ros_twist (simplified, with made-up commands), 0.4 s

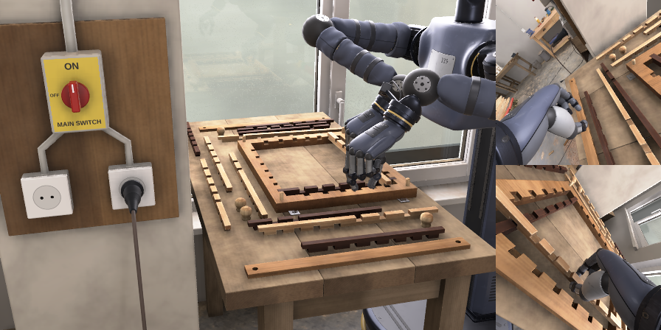R 345 -4 35, 3 -23 -97, 99 12 1, 2, tips 17 35 124, 16 59 125, 6 45 63, -10 43 56, -22 42 51. L 501 400 136, 0 0 -100, -100 -9 0, 11, tips 15 -29 124, 15 -65 125, 7 -43 74, -10 -40 66, -21 -39 60. Base. Camera 932 1355 587, -18 -91 -37, -98 20 -2

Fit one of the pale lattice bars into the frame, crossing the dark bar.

right_twist: {linear: {x: 0.001, y: -0.002, z: -0.006}, angular: {x: -0.02, y: 0.00, z: -0.09}}
right_gripper: {position: 0.000}
right_thumb: {thumb_x: 0.000, thumb_y: 0.000, thumb_z: 0.000}
right_index: {index_x: 0.000, index_y: 0.000, index_z: 0.000}
right_middle: {middle_x: 0.000, middle_y: 0.000, middle_z: 0.000}
right_ring: {ring_x: 0.000, ring_y: 0.000, ring_z: 0.000}
right_little: {little_x: 0.000, little_y: 0.000, little_z: 0.000}
left_twist: {linear: {x: 0.000, y: 0.000, z: 0.000}, angular: {x: 0.00, y: 0.00, z: 0.00}}
left_gripper: {position: 0.011}
left_thumb: {thumb_x: 0.000, thumb_y: 0.000, thumb_z: 0.000}
left_index: {index_x: 0.000, index_y: 0.000, index_z: 0.000}
left_middle: {middle_x: 0.000, middle_y: 0.000, middle_z: 0.000}
left_ring: {ring_x: 0.000, ring_y: 0.000, ring_z: 0.000}
left_little: {little_x: 0.000, little_y: 0.000, little_z: 0.000}
cmd_vel: {linear: {x: 0.000, y: 0.000}, angular: {z: 0.000}}
